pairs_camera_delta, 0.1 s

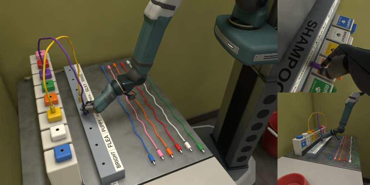R -210 57 934, -86 19 47, -27 60 -75, 0, tips 12 42 123, 16 55 126, 6 45 63. Base. Camera 726, 1 -77 -64

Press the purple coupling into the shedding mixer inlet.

position x=+2 y=+16 z=+16 rotation rx=+0.5 ry=+0.7 rz=-0.9 grip=+1 thumb thumb_x=+6 thumb_y=+23 thumb_z=-10 index index_x=+5 index_y=-26 index_z=-12 middle middle_x=+0 middle_y=+0 middle_z=+0 | base forward=+0 left=+0 turn_left=+0.0
